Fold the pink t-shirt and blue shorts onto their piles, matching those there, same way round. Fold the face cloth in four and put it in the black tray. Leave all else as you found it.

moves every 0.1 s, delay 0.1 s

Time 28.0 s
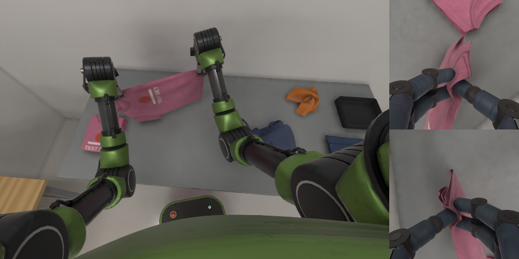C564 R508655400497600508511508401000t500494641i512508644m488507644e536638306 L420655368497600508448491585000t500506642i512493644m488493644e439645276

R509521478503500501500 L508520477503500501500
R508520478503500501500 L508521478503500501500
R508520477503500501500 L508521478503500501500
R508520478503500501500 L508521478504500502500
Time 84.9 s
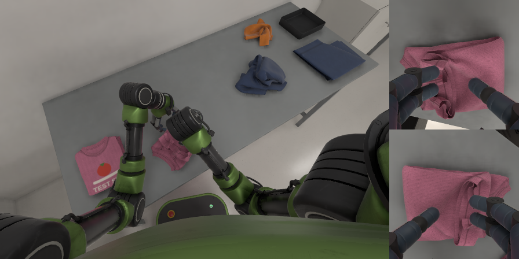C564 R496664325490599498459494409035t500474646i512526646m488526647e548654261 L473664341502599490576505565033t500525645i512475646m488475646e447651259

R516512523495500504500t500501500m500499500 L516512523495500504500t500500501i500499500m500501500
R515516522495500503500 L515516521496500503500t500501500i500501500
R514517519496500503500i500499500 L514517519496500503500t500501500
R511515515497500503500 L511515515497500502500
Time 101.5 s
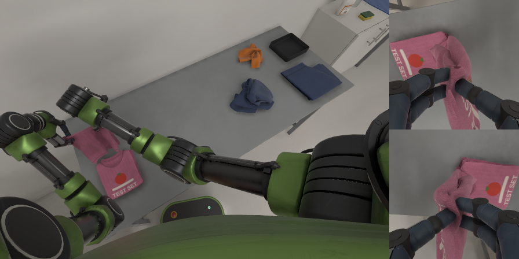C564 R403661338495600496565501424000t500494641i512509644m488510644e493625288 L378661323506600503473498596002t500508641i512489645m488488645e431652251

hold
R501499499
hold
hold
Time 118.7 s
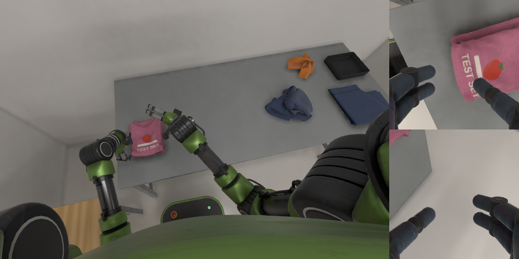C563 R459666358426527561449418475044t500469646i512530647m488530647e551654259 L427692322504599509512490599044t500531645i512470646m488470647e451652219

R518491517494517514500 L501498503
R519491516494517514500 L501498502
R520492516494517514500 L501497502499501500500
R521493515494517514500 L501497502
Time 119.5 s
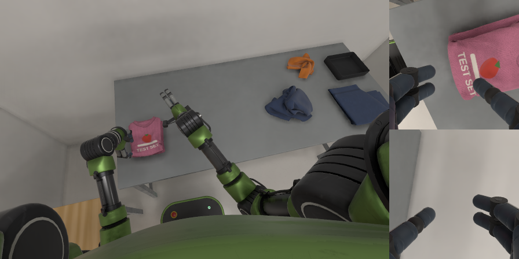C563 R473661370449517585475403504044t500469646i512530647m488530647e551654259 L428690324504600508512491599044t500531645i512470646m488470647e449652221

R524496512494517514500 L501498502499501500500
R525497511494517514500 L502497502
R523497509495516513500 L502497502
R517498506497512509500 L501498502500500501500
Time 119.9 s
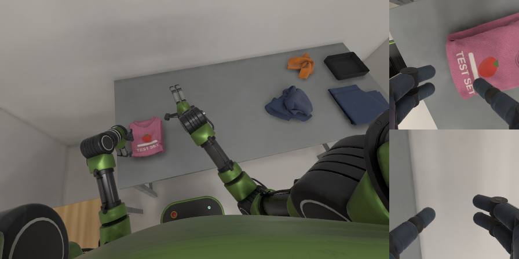C563 R481660375465516592494401515044t500469646i512530647m488530647e551654259 L428690325504600507513492599044t500531645i512470646m488470647e448653223

hold
hold
hold
hold
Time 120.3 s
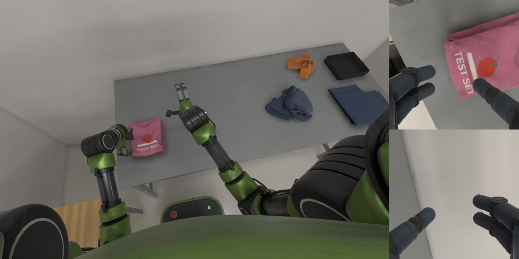C563 R485660376471516594501401517044t500469646i512530647m488530647e551654259 L428689326503600507513492599044t500531645i512470646m488470647e448653224

R508499502498506504500 L501498499
R516499505496511509500 L501497500
R522499506494516512500 L501497501
R525501506494517513500 L501497502499501500500
R525501505494518514500 L502497502
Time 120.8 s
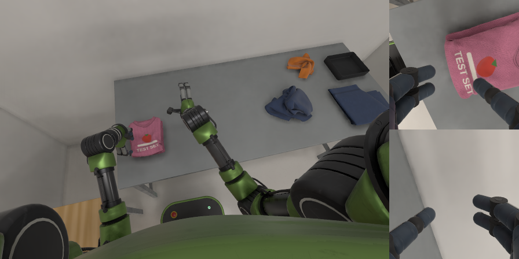C563 R490660378482518597513403521044t500469646i512530647m488530647e551654260 L428689326503600507513493599044t500531645i512470646m488470647e448653224

R525502504495517514500 L502497502
R525502503495517514500 L502497502
R525503502495518513500 L502497502
R525503501494518514500 L502497503
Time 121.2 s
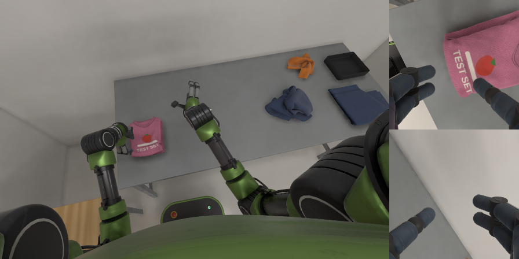C563 R498661380497522597531407522044t500469646i512530647m488530647e551654259 L429688327503600506514493599044t500531645i512470646m488470647e447653225

R524503501494518514500 L502497503499500500500
R524504500495517514500 L501497503
R523505499495517513500 L501497502
R522506497495518513500 L501497502500501501500
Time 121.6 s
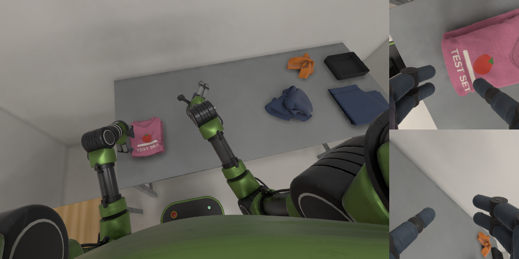C563 R507662380513530595550416520044t500469646i512530647m488530647e551654260 L429687329503600505514494599044t500531645i512470646m488470647e447653227

R522506496494518513500 L502497502
R521506495494518513500 L502497502
R521506495495517514500 L502497502499500500500
R520506494495517514500 L502497502
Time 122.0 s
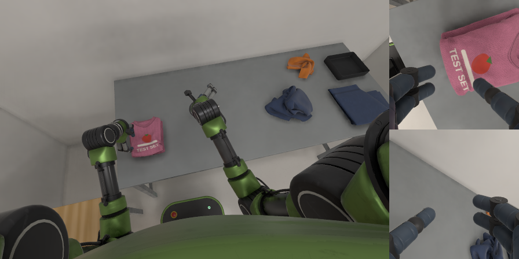C563 R514665379527539588566426513044t500469646i512530647m488530647e551654260 L429686330503600505515494599044t500531645i512470646m488470647e446653228

R519507494495518514500 L502496502499500500500
R517507493495518513500 L502497502
R517507492495518513500 L502497502
R516507491495517513500 L502497502499501501500
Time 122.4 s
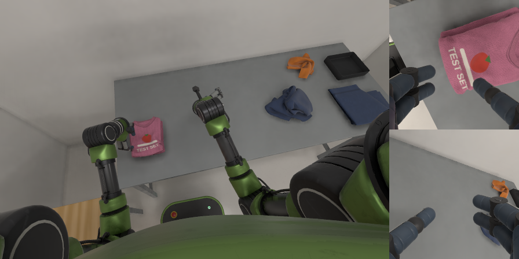C563 R521668377537549579579439501044t500469646i512530647m488530647e551654259 L430685331503600504515496599044t500531645i512470646m488470647e446654230

R515507491495517514500 L501497502
R514507490495517514500 L501496502
R513507490494518513500 L502497502
R511507489494518513500 L502497503
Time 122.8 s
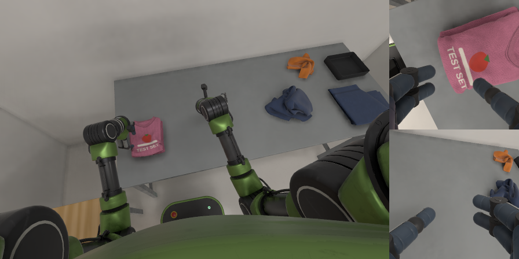C563 R527670374543561567587452487044t500469646i512530647m488530647e552654259 L430685331502600503516497599044t500531645i512470646m488470647e445654232

R510507489495518513500 L502497502
R510507489495517513500 L502497502
R509507489495517513500 L502496502499500500500
R508506489495517514500 L502496502
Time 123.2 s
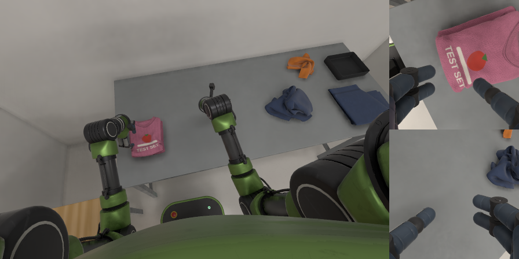C564 R531674370545573551589466469044t500469646i512530647m488530647e552654259 L431684333502600503516497599044t500531645i512470646m488470647e445654233

R507506489495518514500 L502496502
R505506488495518514500 L502497502
R504505488495517513500 L502497502500501501500
R503504488495517513500 L502497502
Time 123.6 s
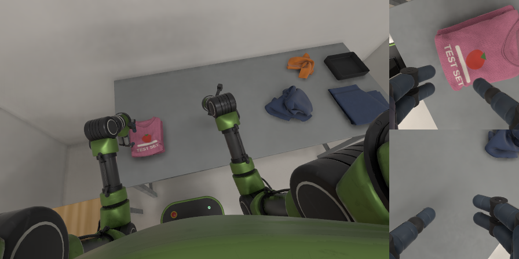C564 R532676366542582539586477455044t500469646i512530647m488530647e552654259 L432683334502600502516498599044t500531645i512470646m488470647e444654234

R503504489495517513500 L502496502
R501504489495517513500 L502496502499500500500
R501503489495517514500 L502497502
R500502490494517514500 L502497502
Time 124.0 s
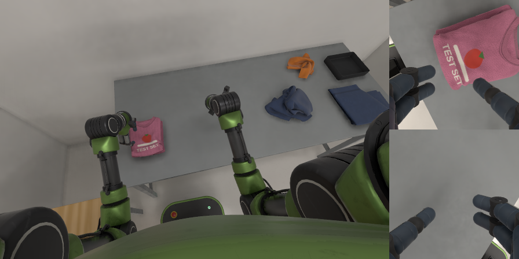C563 R533678362535590526578487439044t500469646i512530647m488530647e552654259 L432682335501600502517498599044t500531645i512470646m488470647e444654236

R499502490494517514500 L502497502
R498501490495517513500 L502496502
R497501490495518513500 L502496502499500501500
R497500491495518513500 L502496502
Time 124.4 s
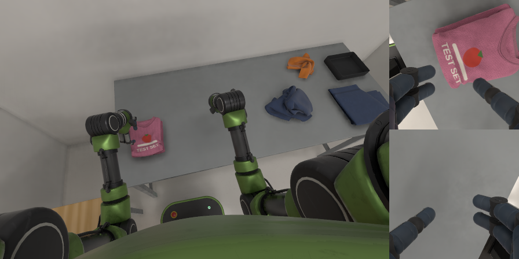C564 R533679359524596513565495425044t500469646i512530647m488530647e552654259 L433681336501600501517499599044t500531645i512470646m488470647e444654237

R496499492495517513500 L502496502
R496499493495516513500 L501497502
R496499494496514512500 L501497501
R497499495496512509500 L501497501
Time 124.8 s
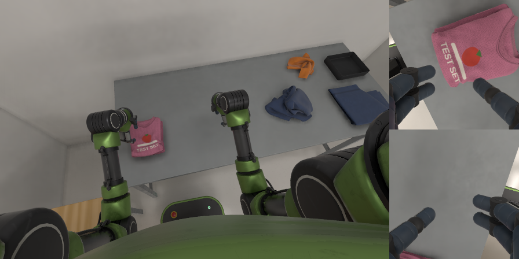C564 R531679356508600503547499412044t500469646i512530647m488530647e552654259 L433680337500600500517500599044t500531645i512470646m488470647e443654239

R497498496497509507500
L501498500
hold
hold
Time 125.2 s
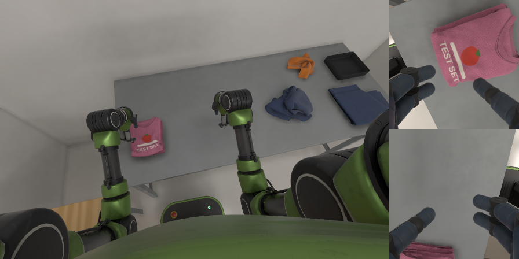C564 R529679355501600500538499408044t500469646i512530647m488530647e552654259 L433679337500600500517500599044t500531645i512470646m488470647e443654240

hold
B500499500
B500495500
B501488500
B502482501
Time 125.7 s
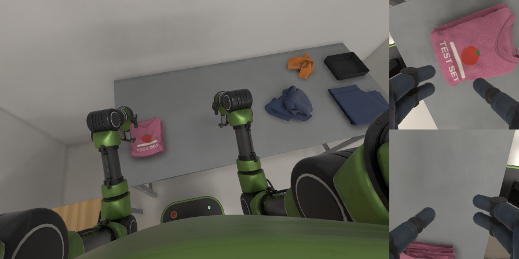C563 R530679355501600500538499408044t500469646i512530647m488530647e554654260 L434679337500600500517500599044t500531645i512470646m488470647e445654240

B503476501
B503470501
B503464501
B504459502
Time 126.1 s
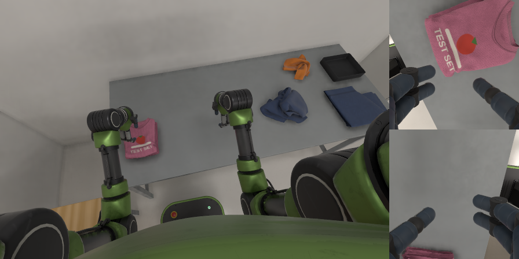C564 R530679355501600499538499408044t500469646i512530647m488530647e555654260 L434679337500600500517500599044t500531645i512470646m488470647e446654241

B504455502
B505450502
B505446501
B506442502
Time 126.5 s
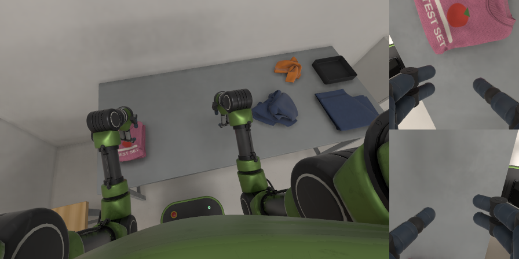C563 R530679355501600500538499408044t500469646i512530647m488530647e553654260 L434679337500600500517500599044t500531645i512470646m488470647e444654240

B506438502
B506435502
B506433502
B507431502
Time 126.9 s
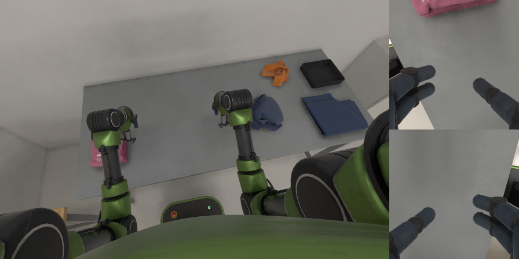C564 R530679355500600499538499408044t500469646i512530647m488530647e552654259 L434679337500600500517500599044t500531645i512470646m488470647e444654240

B507429502
B507429502
B507429503
B507429503
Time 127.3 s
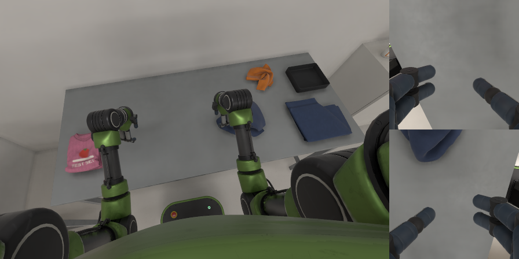C564 R529679355500600499538499408044t500469646i512530647m488530647e552654259 L434679337500600500517500599044t500531645i512470646m488470647e443654240

B507429502
B507430502
B506432502
B506435502
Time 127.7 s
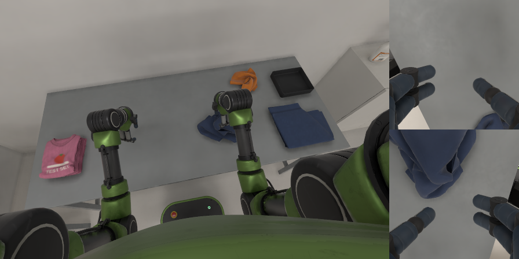C564 R529679355500600499538499408044t500469646i512530647m488530647e552654259 L434679337500600500517500599044t500531645i512470646m488470647e443654240

B506438502
B506441502
B505445502
B505449502
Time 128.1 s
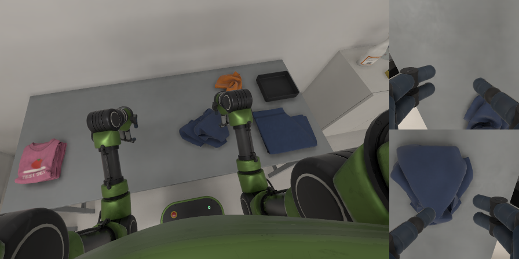C564 R529679355500600499538499408044t500469646i512530647m488530647e551654259 L433679337500600500517500599044t500531645i512470646m488470647e443654240

B505454502
B504459501
B503464501
B503469501
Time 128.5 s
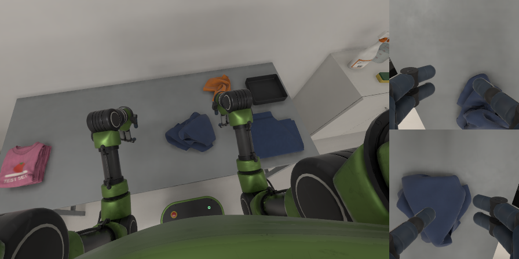C564 R529679355500600499538499408044t500469646i512530647m488530647e551654259 L433679337500600500517500599044t500531645i512470646m488470647e442654240

B502475501
B502482501
B501488501
B501494500
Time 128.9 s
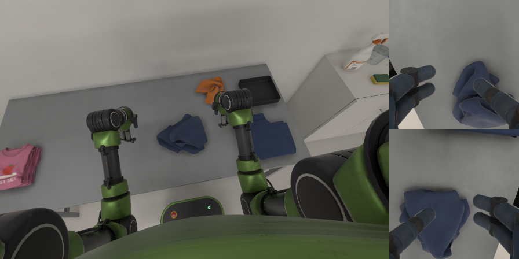C564 R529679354500600499538499408044t500469646i512530647m488530647e551654259 L433679337500600500517500599044t500531645i512470646m488470647e442654240

R498499499
hold
hold
hold
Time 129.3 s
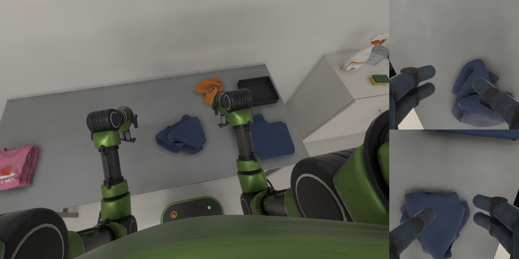C564 R530679355500600499538499408044t500469646i512530647m488530647e552654259 L434679337500600500517500599044t500531645i512470646m488470647e444654240

hold
Lt500501500i500499500m500499500
L504500500500503500500
L508501500500506500500t500502500i500498500m500498500
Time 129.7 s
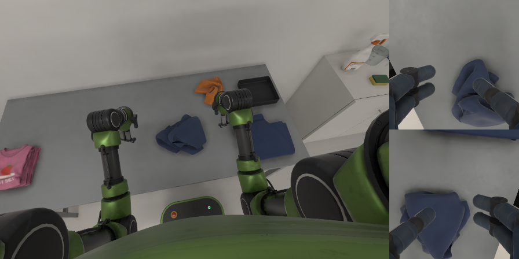C564 R529679355500600499538499408044t500469646i512530647m488530647e552654259 L434679337500600500517500599044t500531645i512470646m488470647e443654240

L513502501500510500500t500501500
L517504502500514500500t500502500i500498500m500498500
L521506504500517500500
L524508504500519500500t500502500i500498500m500498500
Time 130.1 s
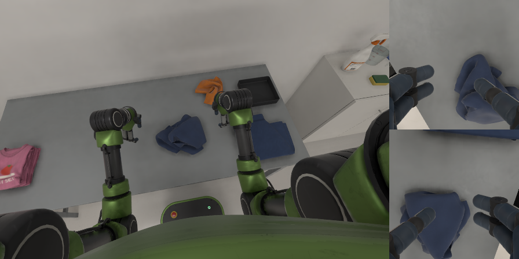C564 R529679355500600499538499408044t500469646i512530647m488530647e552654260 L437680338500600500527500596048t500533645i512468646m488468646e444654241

L525509504500520500500
L524511503501520500500t500502500i500498500m500498500
L523512503500520499500
L523513503500520499500
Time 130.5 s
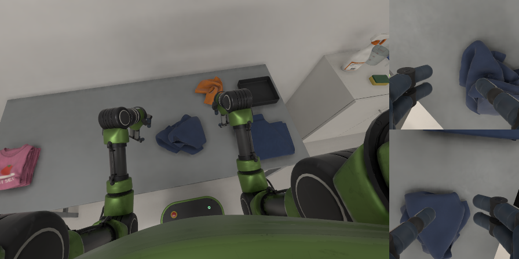C564 R529679355500600499538499408044t500469646i512530647m488530647e552654259 L445683340499600500548500588051t500535645i512466646m488466646e443654242

L523514504500520499500m500499500
L523516504501520500500t500501500i500499500m500499500
L522517503501519500500
L521518503500519500500
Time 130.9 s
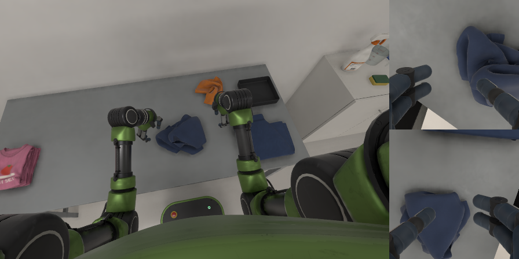C564 R529679355500600499538499408044t500469646i512530647m488530647e552654259 L454689341500600500570500572053t500536645i512465646m488465646e444654245

L520518503500519500500
L520518503500520499500
L521519503500520499500
L522521503500521499500
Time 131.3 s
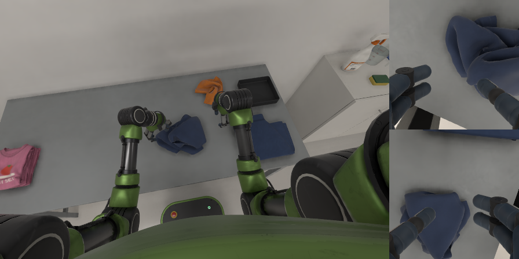C564 R529679355500600499538499408044t500469646i512530647m488530647e552654259 L461695343499600500583500556054t500536645i512465646m488465646e444653247

L522524503500521500500
L519526502500520500500
L514528501500515500500
L508529501
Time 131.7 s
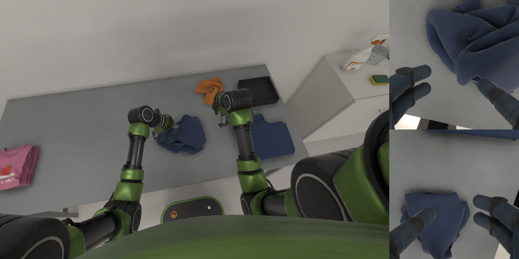C564 R529679355500600499538499408044t500469646i512530647m488530647e552654259 L468703344499600500594501534054t500536645i512465646m488465646e445653252

L504529500500504499500
L501527499
L500522499
L500517499501500500500
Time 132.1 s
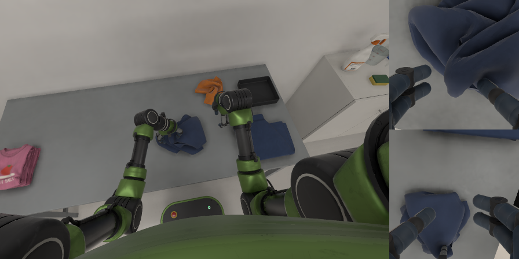C564 R529679355500600499538499408044t500469646i512530647m488530647e552654259 L470713344500600499597500526054t500536645i512465646m488465646e445652254

L500510499
hold
hold
hold
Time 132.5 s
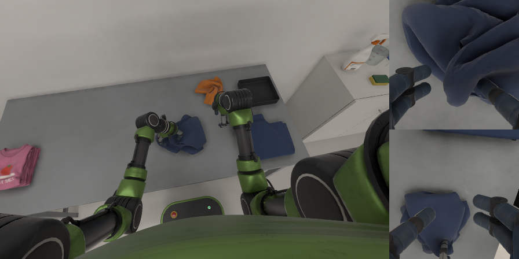C564 R529679355500600499538499408044t500469646i512530647m488530647e552654259 L470718344500600500597500526054t500536645i512465646m488465646e445652254

hold
hold
L499499499
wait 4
Lt500495500i500503500m500503500
Lt500498500i500502500m500502500
Lt500494499i500505500m500505500
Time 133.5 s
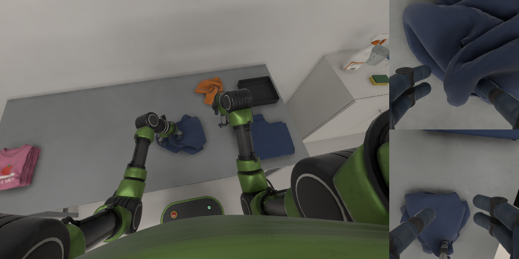C564 R529679355500600499538499408044t500469646i512530647m488530647e552654259 L470718344500600500597500526051t500534645i512466646m488466646e445652254

Lt500497500i500503500m500503500
Lt500495499i500504499m500504499
Lt500488497i500509498m500509498
Lt500499500i500501500m500501500
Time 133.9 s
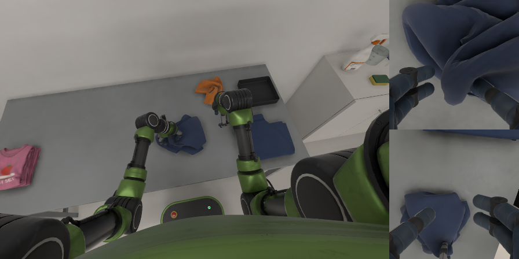C564 R529679355500600499538499408044t500469646i512530647m488530647e552654259 L470718344500600500597500526044t500531645i512470646m488470646e445652254

Lt500491498i500507499m500507499
Lt500503502i500499501m500499501
Lt500496500i500503500m500503500
Lt500501502i500501501m500501501
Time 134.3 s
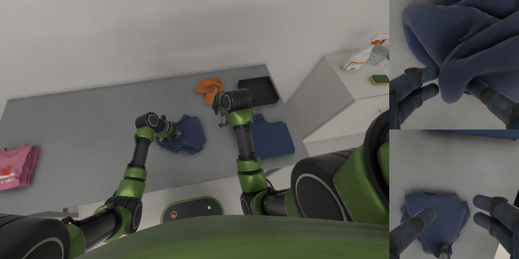C564 R529679355500600499538499408044t500469646i512530647m488530647e552654259 L470718344500600500597500526031t500523644i512475645m488475645e445652254

Lt500495499i500503500m500503500
Lt500488496i500510498m500510498
Lt500498500i500501500m500501500
Lt500496499i500504499m500504499
